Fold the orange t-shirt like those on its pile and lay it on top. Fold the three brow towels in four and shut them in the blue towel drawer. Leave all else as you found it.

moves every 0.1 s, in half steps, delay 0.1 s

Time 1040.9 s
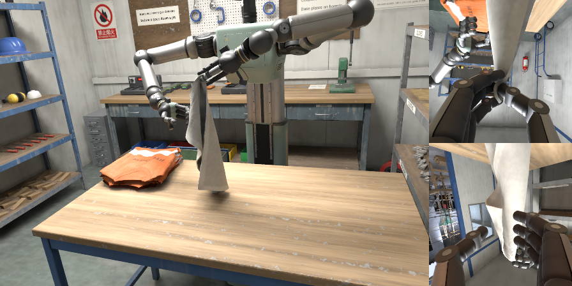C519 R460586575551517416586500552039t500471645i523528647m500528647r477528647e405532699 L489542547415546526470500404000t500504642i523497644m500487647r477499644e625498551

hold
hold
hold
hold
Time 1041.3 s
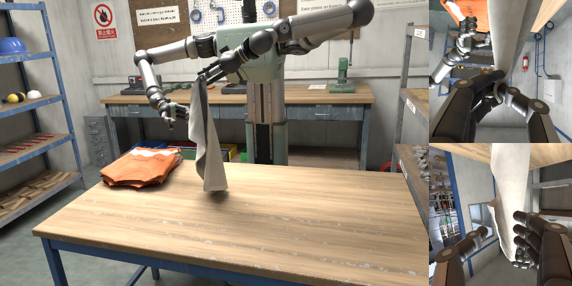C519 R460586575551517416586500552039t500471645i523528647m500528647r477528647e405532699 L489542547415546526470500404000t500504642i523497644m500487647r477499644e625498551

hold
hold
hold
hold
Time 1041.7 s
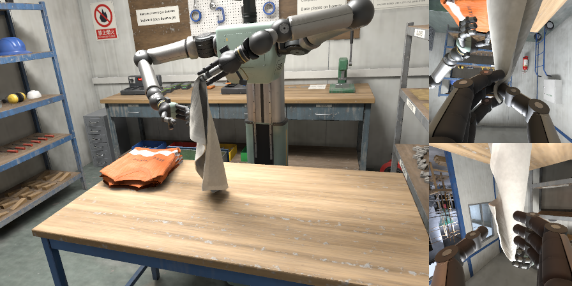C519 R460586575551517416586500552039t500471645i523528647m500528647r477528647e405532699 L489542547415546526470500404000t500504642i523497644m500487647r477499644e625498551

hold
hold
hold
hold
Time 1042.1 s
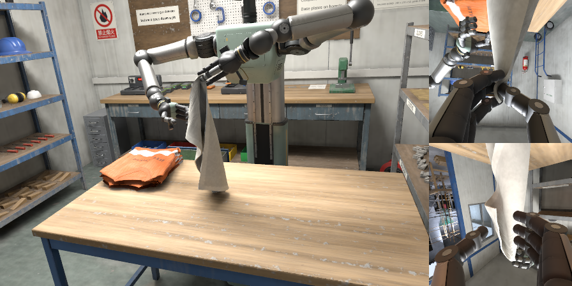C519 R460586575551517416586500552039t500471645i523528647m500528647r477528647e405532699 L489542547415546526470500404000t500504642i523497644m500487647r477499644e625498551

hold
hold
hold
hold
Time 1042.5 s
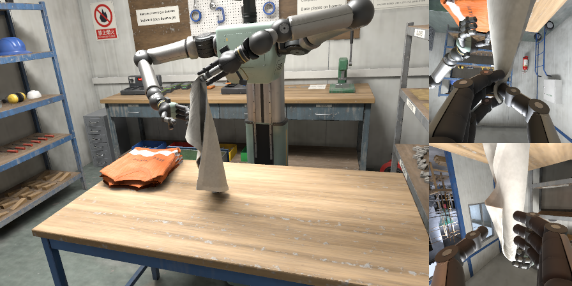C519 R460586575551517416586500552039t500471645i523528647m500528647r477528647e405532699 L489542547415546526470500404000t500504642i523497644m500487647r477499644e625498551

hold
hold
hold
hold
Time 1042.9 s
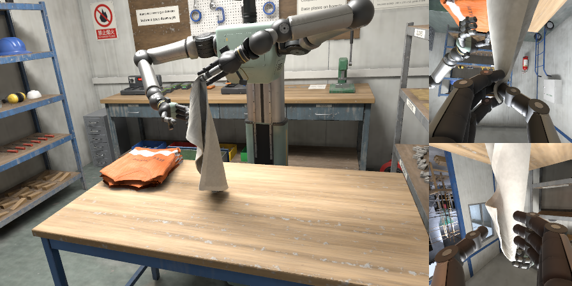C519 R460586575551517416586500552039t500471645i523528647m500528647r477528647e405532699 L489542547415546526470500404000t500504642i523497644m500487647r477499644e625498551

hold
hold
hold
hold
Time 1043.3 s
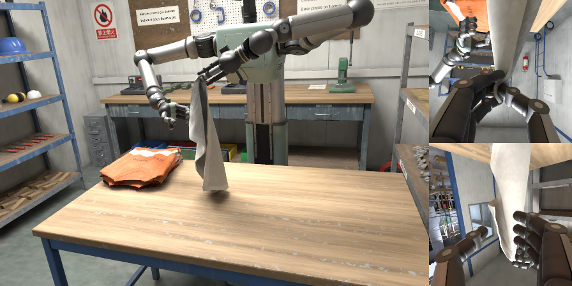C519 R460586575551517416586500552039t500471645i523528647m500528647r477528647e405532699 L489542547415546526470500404000t500504642i523497644m500487647r477499644e625498551

hold
hold
hold
hold
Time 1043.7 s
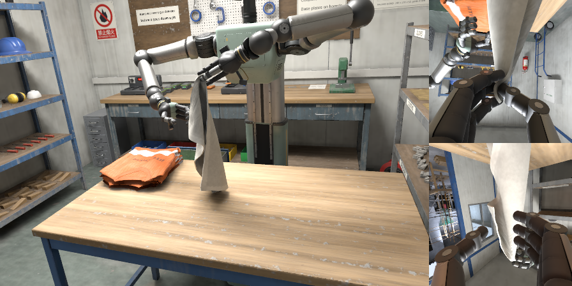C519 R460586575551517416586500552039t500471645i523528647m500528647r477528647e405532699 L489542547415546526470500404000t500504642i523497644m500487647r477499644e625498551

hold
hold
hold
hold
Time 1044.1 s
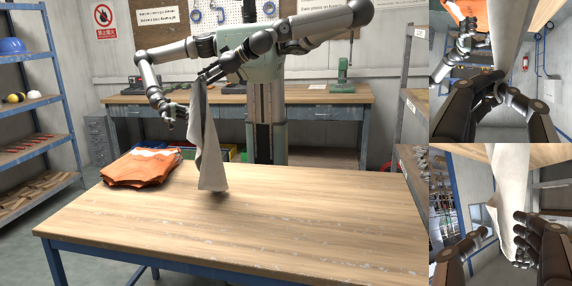C519 R460586575551517416586500552039t500471645i523528647m500528647r477528647e405532699 L489542547415546526470500404000t500504642i523497644m500487647r477499644e625498551

hold
hold
hold
R506498499500508500500
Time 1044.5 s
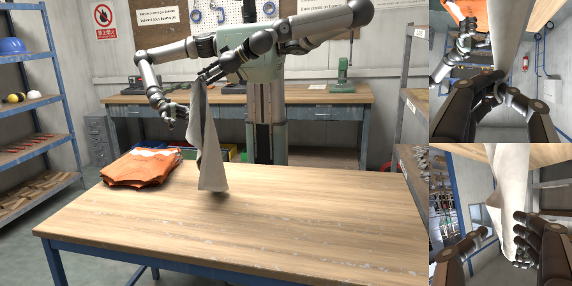C519 R460586575551517416586500552039t500471645i523528647m500528647r477528647e405532699 L489542547415546526470500404000t500504642i523497644m500487647r477499644e625498551

R511498496498514500500i500499500r500499500
R515500495498516500500
R516500493498516500500
R516500491498516500500
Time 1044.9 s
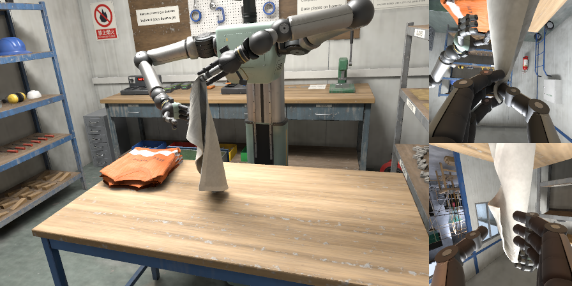C519 R461586574542516411590500543039t500471645i523528647m500528647r477528647e405534698 L489542547415546526470500404000t500504642i523497644m500487647r477499644e625498551

R516500491500516500500t500501500m500499500
R518500489500516500500
R520500489498516500500
R518500489498518500500e502520464
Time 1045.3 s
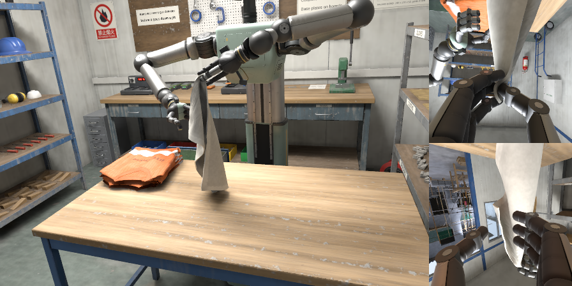C519 R464587571531516406595500532038t500471645i523527647m500527647r477527647e405537694 L489542547415546526470500404000t500504642i523497644m500487647r477499644e625498551

R518500489498518500500i500499500r500499500
R518500489498516500500
R518502489498516500500
R516500491498516500500
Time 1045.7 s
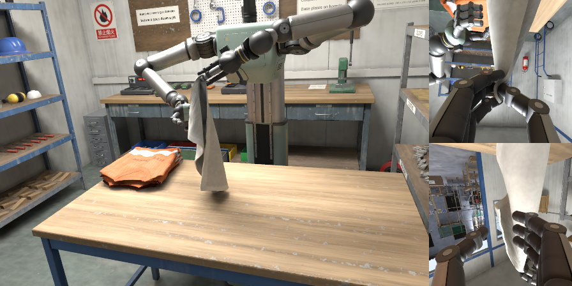C519 R468587568519515403598500520038t500471645i523527647m500527647r477527647e406542687 L489542547415546526470500404000t500504642i523497644m500487647r477499644e625498551

R514500492500516500500t500501500i500499500m500499500r500499500
R511500496500516500500
R509498497498516500500
R506500499
